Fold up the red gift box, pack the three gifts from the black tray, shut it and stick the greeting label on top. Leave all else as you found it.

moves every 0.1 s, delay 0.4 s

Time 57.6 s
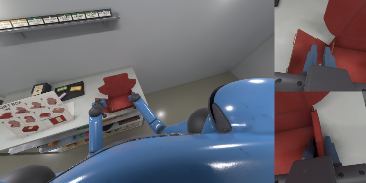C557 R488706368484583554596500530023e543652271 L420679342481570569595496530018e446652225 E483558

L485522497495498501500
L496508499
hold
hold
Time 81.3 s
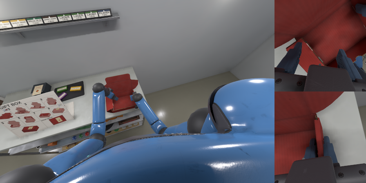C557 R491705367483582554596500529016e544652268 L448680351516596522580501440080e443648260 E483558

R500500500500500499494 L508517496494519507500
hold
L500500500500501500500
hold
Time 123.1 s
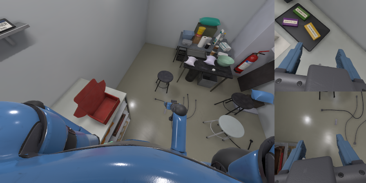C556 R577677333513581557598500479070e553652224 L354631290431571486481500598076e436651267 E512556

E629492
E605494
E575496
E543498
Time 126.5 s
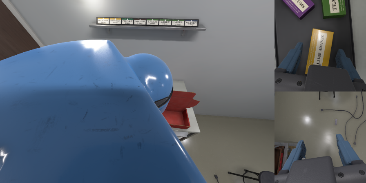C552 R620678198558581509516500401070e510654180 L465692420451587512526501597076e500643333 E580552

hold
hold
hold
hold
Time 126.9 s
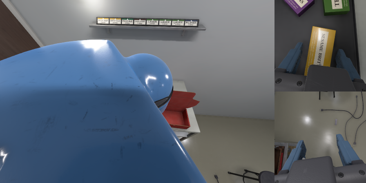C552 R620679198558581509516500401070e510654180 L465695420452587513526500597076e500643333 E580552

L499499500
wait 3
L500500500500500500460
L500500500500500500460
L500500500500500500460
hold
L500500500500500500460
L500500500500500500460
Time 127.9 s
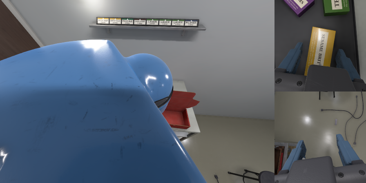C552 R620679198558581509516500401070e510654180 L465695420452587513526500597076e500643333 E580552

L500500500500500500490
L500500500500500500490
L500500500500500500490
hold
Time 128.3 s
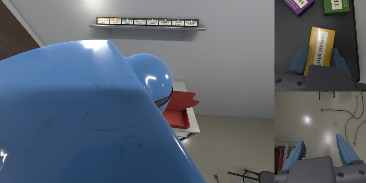C552 R620679198558581509516500401070e510654180 L465695420452587513526500597051e500643333 E580552

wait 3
L511475500502501500500
L523451498503502500500
L536448494504504500500
L545455489506505500500
L550460486507506500500
L551463484508507500500
L551464483508508501500
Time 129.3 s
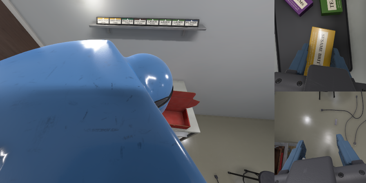C552 R620678197558581509516499401070e510654180 L470684419452586516528498596051e502644330 E580552

L551463482508509501500
L549461481509510502500
L547459481510510502500
L546457481511510502500
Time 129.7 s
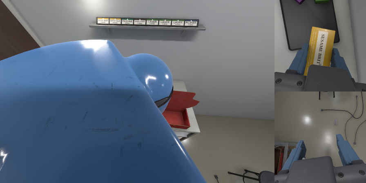C552 R620679198558581509516500401070e510654180 L491666414454584530536487592051e508647323 E580552

L545454482511511503500
L543453481511511504500
L543453480512511503500
L543455477512511503500
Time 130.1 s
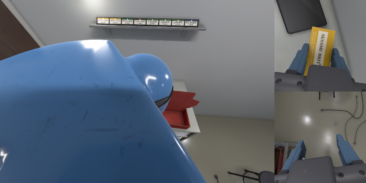C552 R620679198558581509516499401070e510654180 L513649406458577547550476583051e514649316 E580552

L542456473512512503500
L543460468511512503500
L544464464510512502500
L544472460509514501500
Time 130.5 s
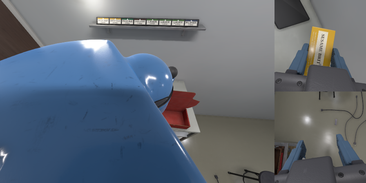C552 R620679198558581509516499401070e510654180 L532629397464565567564465569051e521649314 E580552

L544480455508515501500
L542490451506516501500
L540499448504517501500
L538509447503518501500
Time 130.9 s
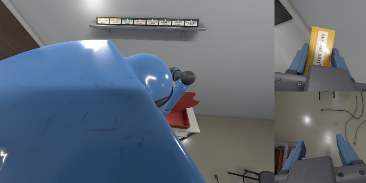C552 R620679198558581509516499401070e510654180 L551612383475552582576459549051e530648309 E580552

L535516446501518501500
L530523446499519502500
L527531447497520504500
L522539451495519506500
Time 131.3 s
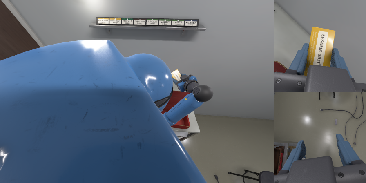C552 R620679198558581509516499401070e510654180 L570607362495544590586456526051e532649297 E580552

L518547456493517509500
L512557468489515513500
L507564481485511517500
L502567496482507519500
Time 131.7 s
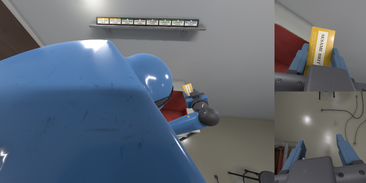C552 R620679198558581509516500401070e510654180 L584617338519545587591460500051e522652288 E580552

L497567509480503520500
L492564516481500518500
L490557516483498514500
L493534509490499507500
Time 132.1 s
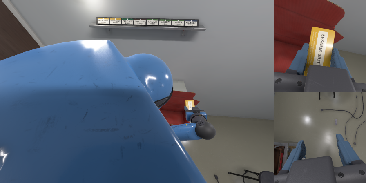C552 R620678198558581509516500401070e510654180 L590641324527562574596476485051e511654288 E580552

L498510502
L499499499500500500500
L500498499
L500503500
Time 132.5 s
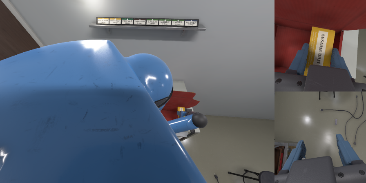C552 R620679197558581509516500401070e510654180 L587670330508585552599499488051e510654289 E580552

L500522499
L499540498
L499544498
L499538498
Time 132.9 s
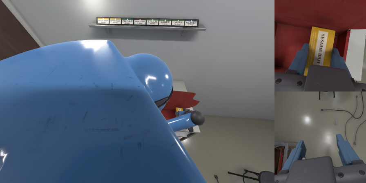C552 R620679198558581509516500401070e510654180 L586672330506586550599500488051e511654290 E580552

L499526499
L500514500
L500506500
hold
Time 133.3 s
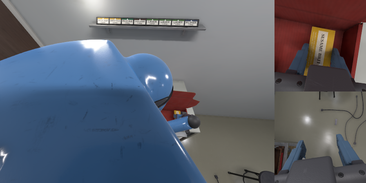C552 R620679197558581509516500401070e510654180 L586687330506586550599500488051e506654288 E580552

hold
L500500500500500500529
hold
hold
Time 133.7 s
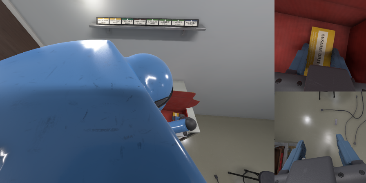C552 R620679198558581509516500401070e510654180 L586695330506586550599500488051e504654288 E580552

hold
hold
hold
hold
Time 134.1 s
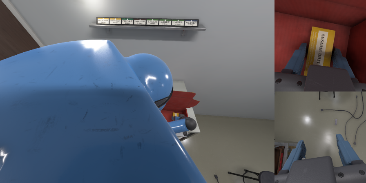C552 R620679198558581509516500401070e510654180 L586695330506587550599500488068e504654288 E580552

hold
L499497500
L500484500
L500469500
L501452503504500499500
L501439506509499498500
